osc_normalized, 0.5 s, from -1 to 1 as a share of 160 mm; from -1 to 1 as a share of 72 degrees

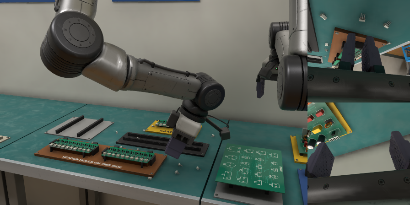R 215 -239 953, 13 -4 -99, 26 97 0, 94. L -21 12 845, -9 41 -91, -98 -19 1, 15. Base. Camera -724 -172 1186, 91 31 -28, 32 -95 0

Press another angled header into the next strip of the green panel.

[0.000, 0.000, 0.000, 0.000, 0.000, 0.000, -1.00, 0.006, -0.042, -0.094, 0.007, 0.003, 0.029, 0.68, 0.000, 0.000, 0.000]
